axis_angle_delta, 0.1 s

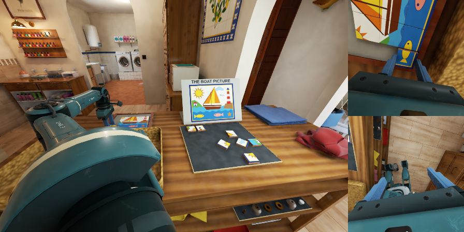R 357 -214 398, 0 0 -100, 0 -100 0, 110. L 73 786 37, 1 0 -100, -49 -87 0, 49. Base. Head 57 30. Camera 79 76 444, 47 73 -50, 84 -55 0

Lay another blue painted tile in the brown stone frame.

right position: 0.0 0.0 0.0
left position: 0.0 0.0 -0.5; gripper: 4.3
base: 0.0 0.0 0.0
